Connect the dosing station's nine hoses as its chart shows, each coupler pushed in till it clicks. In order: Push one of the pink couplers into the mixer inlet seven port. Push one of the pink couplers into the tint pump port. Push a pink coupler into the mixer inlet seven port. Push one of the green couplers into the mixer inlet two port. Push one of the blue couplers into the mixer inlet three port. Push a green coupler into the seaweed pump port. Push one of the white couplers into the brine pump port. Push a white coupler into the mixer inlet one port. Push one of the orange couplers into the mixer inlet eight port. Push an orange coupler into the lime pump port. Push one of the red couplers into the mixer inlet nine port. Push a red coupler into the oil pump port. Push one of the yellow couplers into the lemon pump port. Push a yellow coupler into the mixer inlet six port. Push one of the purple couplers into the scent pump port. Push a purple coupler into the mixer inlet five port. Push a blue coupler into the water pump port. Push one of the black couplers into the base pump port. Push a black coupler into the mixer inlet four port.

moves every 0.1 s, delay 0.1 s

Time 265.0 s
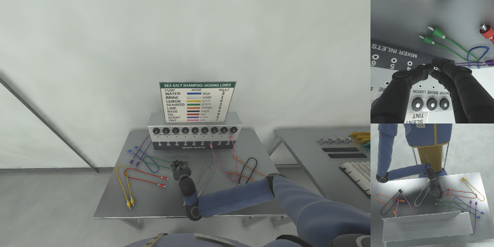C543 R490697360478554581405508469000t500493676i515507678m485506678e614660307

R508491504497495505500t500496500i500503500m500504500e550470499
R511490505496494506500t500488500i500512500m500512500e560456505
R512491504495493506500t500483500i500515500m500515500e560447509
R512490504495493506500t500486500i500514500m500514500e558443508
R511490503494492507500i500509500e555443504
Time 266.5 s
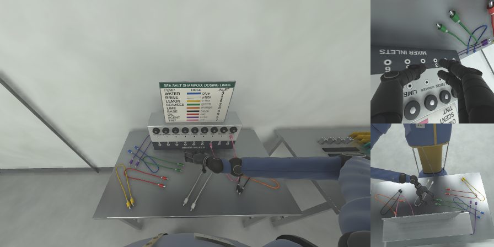C543 R513686372456560567410474464028t500474677i515525678m485524678e663613304

R534499520500519499500e502503493
R534500520501519499500e501505494
R533499521501519499500
R531500520500519500500
R523499515501517500500
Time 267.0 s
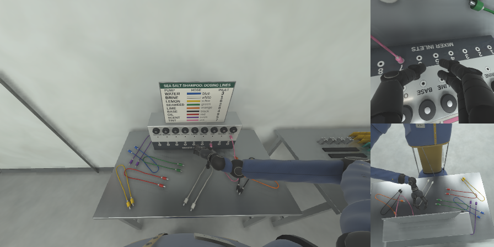C543 R532686384481560577404474497028t500474677i515525678m485524678e664615301

R514498509501513499500
R506499503500508499500
R500499500500504499500
hold
hold
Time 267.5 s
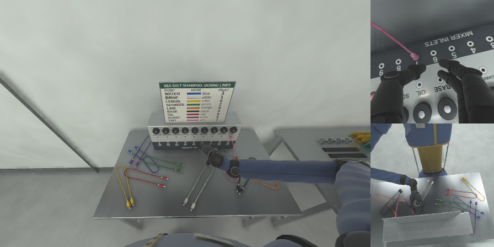C543 R540687388496561579405474515028t500474677i515525678m485524678e661618303

R499499499
B499502500
B497506500
B494512500
B490519500
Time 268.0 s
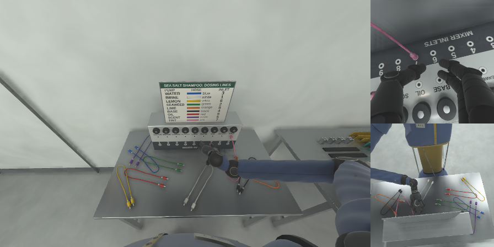C543 R540687389496561580405474516028t500474677i515525678m485524678e659618303

B487526500
B484532500
B481537500
B478542500
B476547500
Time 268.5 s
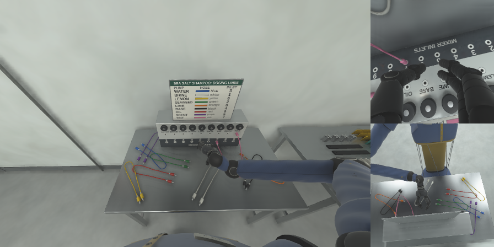C543 R539686388497560580405474516028t500474677i515525678m485524678e659618304

B474551501
B472555501
B470559500
B469561500
B468562500
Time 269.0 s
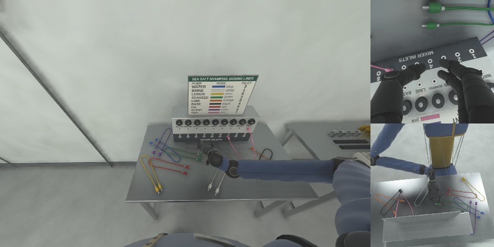C543 R539686388497560580405474516028t500474677i515525678m485524678e656618302

B467564500
B467565501
B467564501
B468563500
B468562500
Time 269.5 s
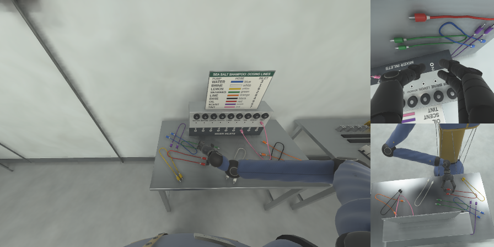C543 R540686389497560580405474516028t500474677i515525678m485524678e660618304

B469560500
B471557500
R499499498 B473553500
B475549501
B477545501
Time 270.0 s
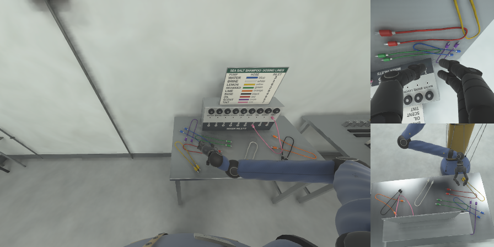C543 R540686389497560580405474516028t500474677i515525678m485524678e661618304

B479540500
B482535500
B485529500
B489523500
B492517500
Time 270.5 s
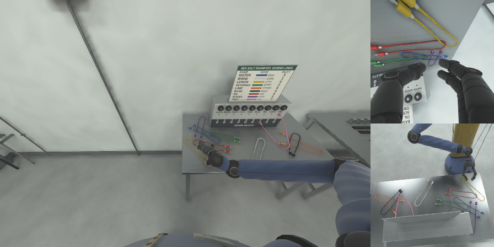C543 R541686389497560580405474516028t500474677i515525678m485524678e661618304

B495510500
hold
hold
hold
hold
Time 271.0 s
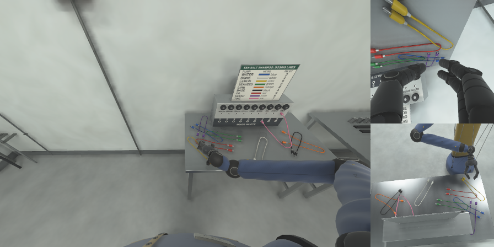C543 R541687389497560580405474516028t500474677i515525678m485524678e661618303

hold
R498498498500504500500
R501499500500509500500
R507500504500511500500
R511502507500512499500
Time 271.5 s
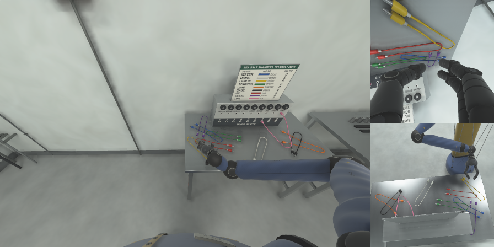C543 R541686389501561580406474521028t500474677i515525678m485524678e657618308

R515502509500514499500e473473550
R519501513500516499500e470468552
R523502515500518499500
R526502516500519499500
R527502516500519499500
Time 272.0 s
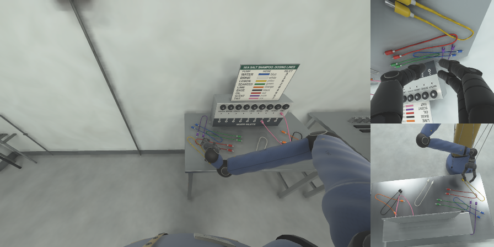C543 R553689396523560576416473547028t500474677i515525678m485524678e644602332

R529502517499519499500
R530503518499519499500e494511500
R531504519500519499500e494511500
R530503521500519499500e499516493
R532503521500519499500e501522488
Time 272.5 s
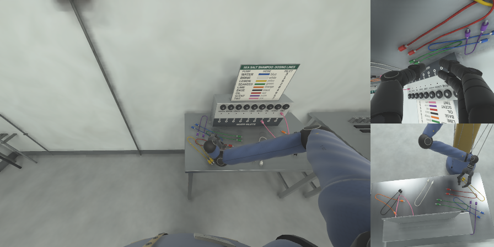C543 R568691405546561565434474571028t500474677i515525678m485524678e641604334

R534503521500518500500e498521490
R534503521500518500500e495519493
R534503522501518499500e495523490
R535504522501518499500e494523491
R535503522500517500500e491524492
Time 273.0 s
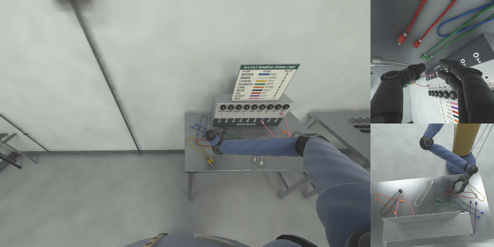C543 R590694418567561543465474590028t500474677i515525678m485524678e639615329

R534503523500517500500e488526492
R534504522501517499500e486528492
R534503522501517499500
R534503522501517500500
R532503523501517500500e473520505
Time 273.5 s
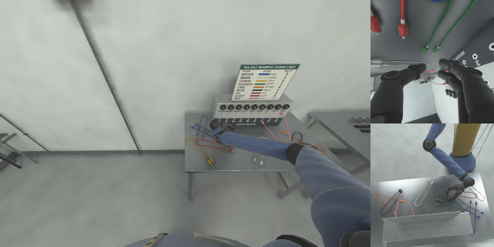C543 R610697430577561518497475597028t500474677i515525678m485524678e631626328

R531505521500517499500e469520507
R527508518501517499500
R520511514501516499500
R510512507501513500500
R502511502501509500500
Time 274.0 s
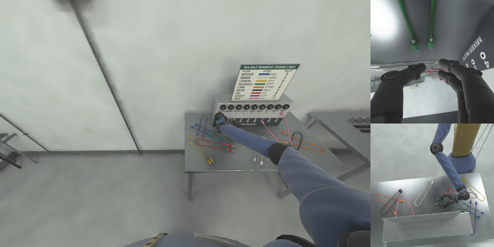C543 R625702438579560494526475593028t500474677i515525678m485524678e617632332

R499505499
R499499499
hold
hold
R498498500
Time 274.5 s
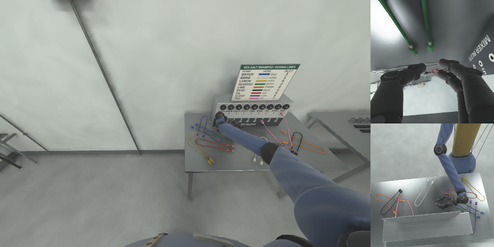C543 R626705439579561488534474591028t500474677i515525678m485524678e612634334

hold
R499502499500499500500
R500509500500497500500
R501516500500495500500
R501519501501494500500
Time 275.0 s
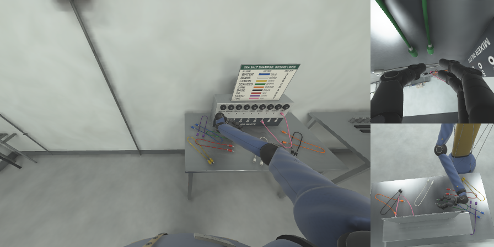C543 R626707439579561489532475591028t500474677i515525678m485524678e610636333

R501519500501494501500
R500517500501495501500
R499513499
R499507499
R499503499
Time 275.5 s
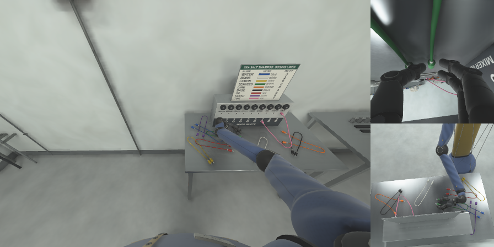C543 R627718440579562496525475593027t500475676i515525678m485524678e606643329

Rt500503501i500495500m500495500
Rt500503501
Rt500503501i500495500m500495500
R500502499t500504500i500495500m500495500
Rt500504500i500495500m500495500
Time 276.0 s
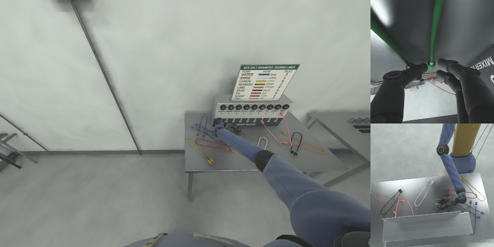C543 R627718441579561496525474594019t500478676i515521678m485520678e606644330

Rt500505500i500495500m500495500
Rt500504500i500495500m500495500
Rt500505500i500495500m500495500
Rt500499500i500499500m500495500
Rt500499500m500495500
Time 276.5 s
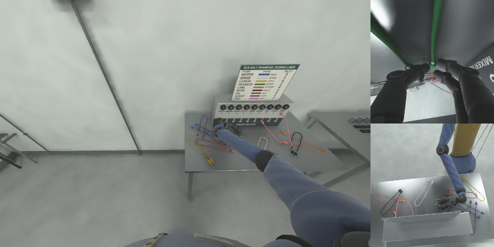C543 R627718441579561497524473593009t500484677i515519679m485513678e606644330

Rt500506498i500495498m500496498
Rt500517493i500487495m500490495
Rt500525488i500479492m500484491
Rt500522488i500476491m500485492
Rt500517491i500479492m500491495
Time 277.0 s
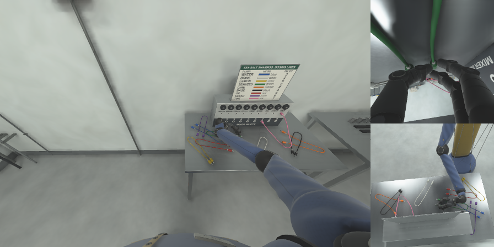C543 R627718441579561497524473593000t500490674i515520678m485502674e606644329

Rt500512494i500482494m500495498
Rt500514493i500480493m500494497
Rt500517491i500475490m500491495
R499501498t500518491m500490495
R499497498
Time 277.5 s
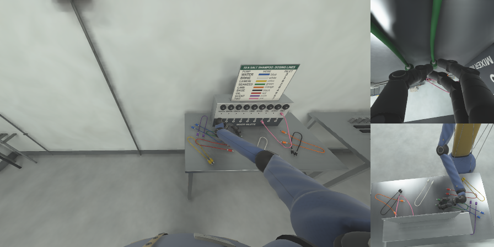C543 R627718441579561497524473593000t500491674i515520678m485501674e606644329

R499491497
R499481498
R500473498t500513493i500479492m500495497
R499475498t500514493
R500481499t500516492i500477491m500493496
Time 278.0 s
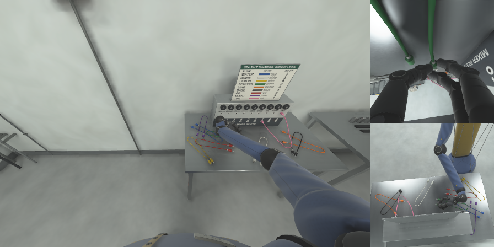C543 R627710440579562497524474593000t500490674i515519678m485501674e613639329

R498489500t500515493m500493497
Rt500510496i500482494m500497499
Rt500505498i500486495m500501501
hold
hold
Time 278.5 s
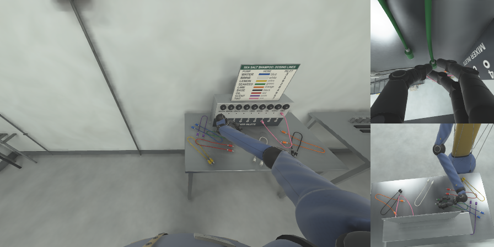C543 R627708440579562496524474593000t500489675i515519678m485502675e614637330

hold
R500497498
hold
R499497499
hold
hold
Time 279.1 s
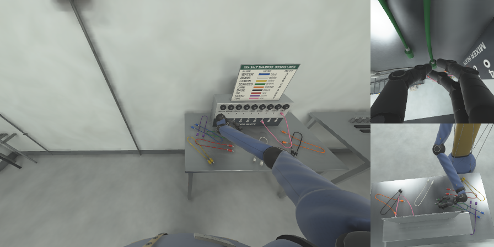C543 R627708440579562496524474593000t500489675i515519678m485502675e614637330

R499496498500499499500
R498490496500496500500
R495484493500493500500
R488484485500488500500t500509497i500485495m500498499
R481488477500485500500t500511495i500483493m500496498e532494483
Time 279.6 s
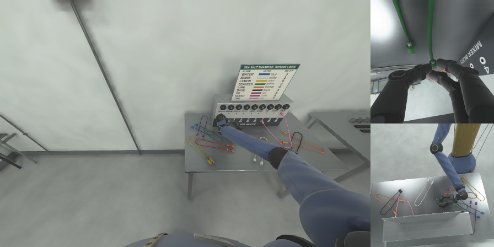C543 R625703437579561505514474596000t500488675i515518678m485502675e624634326

R476493471500483500500t500514494i500481492m500494497e531495481
R473496469500483500500t500516492i500479491m500493496
R472497467500483500500t500519491i500477490m500492496
R471497466500483500500t500521490i500475489m500490495
R470497465500483500500
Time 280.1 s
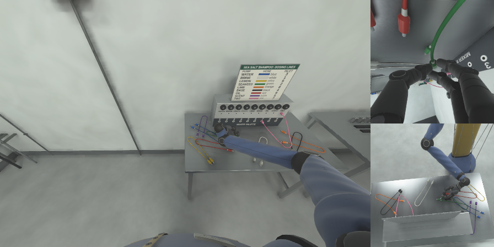C543 R612701423574561528485474595000t500490675i515518678m485500674e639629318

R470497464499483500500i500474489
R470496464499483500500e520490487
R470496465500483501500e519488489
R471497467500482501500
R474497470500483500500
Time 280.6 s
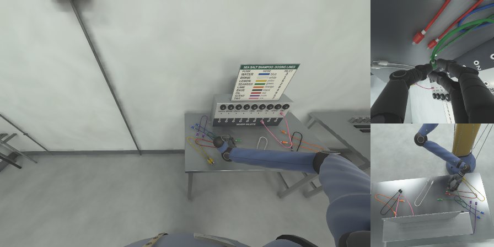C543 R596700406561561551455474586000t500490675i515519678m485500674e652620312

R482498479500486500500i500473488m500490495
R489498489499490500500
R495499495499495501500
R497498497500498501500t500515493i500476490m500494497
Rt500510496i500480492m500498499
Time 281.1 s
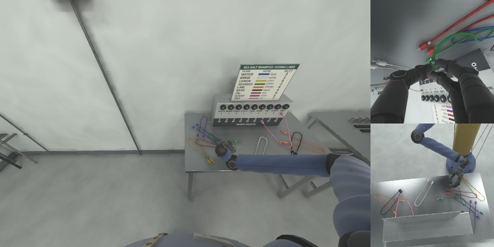C543 R590700399550562560440474576000t500490675i515519678m485500674e658616308

Rt500506498i500483494m500500501
R497499499t500509496i500499501m500496499
Rt500512494i500498500m500494497
Rt500515492i500495498m500491496
Rt500517491i500492497m500489495
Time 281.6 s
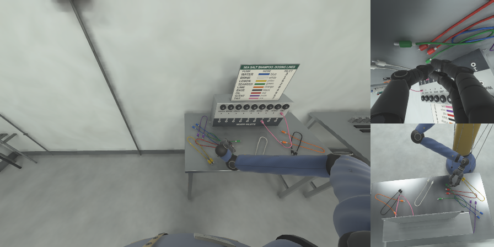C543 R590700399550562561440474576000t500493675i515505675m485502675e658616308

Rt500520488i500489495m500486493 B501499500
R499498498t500521488i500489495m500485493 B500500500
Ri500489495
Rt500519488i500490495m500486493
hold
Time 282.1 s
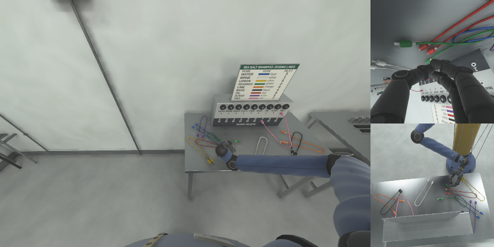C543 R590700399550562561440474576000t500495674i515504674m485502675e658616308

hold
Rt500518488i500491495m500487493
hold
Rt500517488m500488493
Ri500492496
Rt500516489m500489494
R499498498t500516489m500490495
Ri500493496
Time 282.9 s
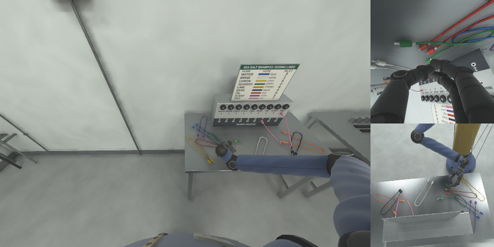C543 R590700399550562561440474576000t500494673i515504673m485502674e658616308

Rt500515489
Rm500491495
Rt500515489i500494497
Rt500514490m500492496
R498498499t500509493i500499499m500496498
R497497500500499499500t500487504i500511506m500512506
R495496503500497498500
R494495507501495497500t500488504
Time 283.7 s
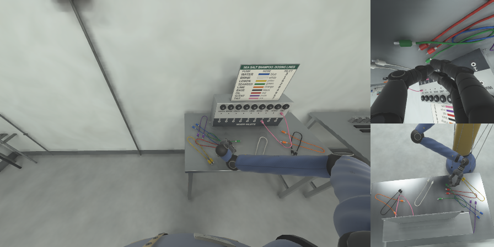C543 R590699399550561561439475575000t500488673i515508675m485506676e658615308

R492493511501493496500i500501502m500503502
R490491513500490495500i500498500m500499500
R488491514500488494500i500496500m500497500
R486490516501487492500t500500499i500497498m500496498e503495498
R483489518500485491500t500511495i500490495m500489494e504493500
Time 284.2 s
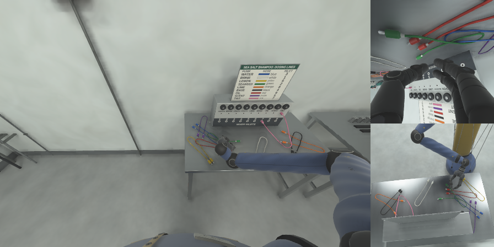C543 R586696406545557568427480565009t500480676i515511678m485511679e658613310

R480490519499483491500t500521490i500483491m500482490e505497495
R478492518499481491500t500521490i500484492m500483491e505498494
R478493517498479490500t500513494m500489495e506495496
R477496515497478489500t500506497i500495498m500494498e506493497
R477498513496478489500t500501500i500499500m500499500e506490499
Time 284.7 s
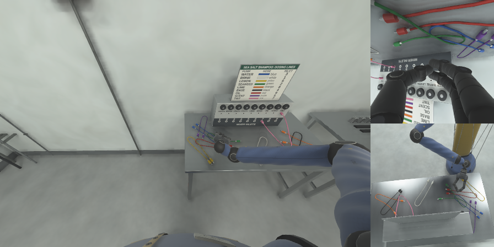C543 R576692418531551580408497538000t500491671i515501673m485501673e659605315

R477501510495477489500t500495502i500504502m500503502e506487500
R479504507493477488500t500490504i500507503m500507503e507485500
R482506504492477489500i500507503e507482501
R485508503491479492500t500499501i500501501m500501501e506481502
R490510501490481494500t500513495i500491496m500490496e505480503
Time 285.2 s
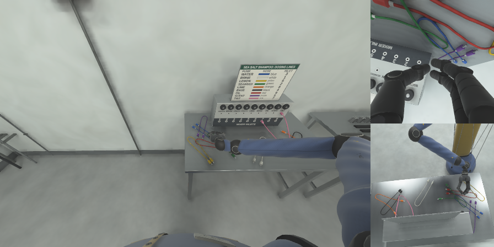C543 R564694424509555583402520497001t500483674i515507676m485506676e660597318

R495512499488483496500t500522490i500483492m500482492e504480504
R500512496486485497500m500485492e504479504
R505512492485487497500t500511495i500491496m500490495e503478505
R510511487484489496500t500492505i500507505m500508504e502478506
R515510484483490496500t500493505e501478506
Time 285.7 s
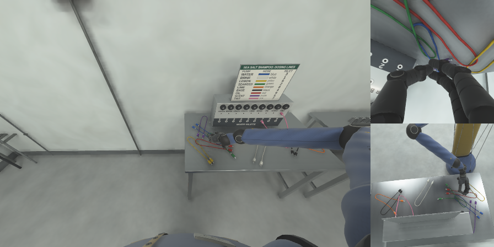C543 R562702423490571570410524464000t500491671i515501674m485500674e661586321

R519507482482492496500i500506503e501479505
R523505479481495495500t500500501m500503501e501480505
R526502477481497495500t500503500e499481506
R528499477482498495500e500480505
R528496476482499495500t500503500i500499500
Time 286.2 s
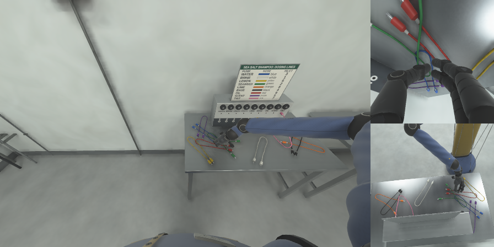C543 R574706411489591540418514445000t500487676i515508678m485508678e663573323

R528493476483500495500t500503500m500499500
R527491477484501495500t500504501
R525490478485502495500t500504498i500496498m500496498e497486506
R522489480487503496500t500513494i500488495m500488495e496488506
R519489483489503496500t500521488i500482491m500481491e497489505
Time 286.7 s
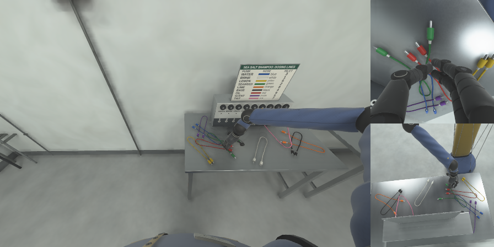C543 R589703398496599514418505443000t500492676i515506677m485506677e663565323

R517490484490503496500m500484492
R513490487492502497500t500514493i500490495m500490495
R510491490494502498500t500507497i500495498m500495498
R506494493496502498500t500501499i500499500m500499500
R503496496t500497501i500502501m500503501
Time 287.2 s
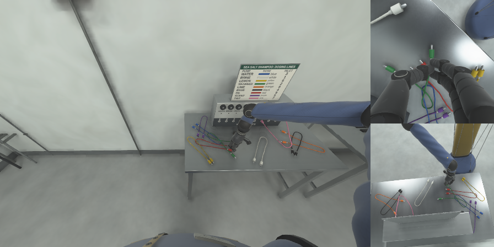C543 R596699391500600501416500446000t500494675i515503676m485503677e664562323

R500498498499500499500
Ri500502500
Rt500499500i500501500
hold
Rt500501500i500499500m500499500
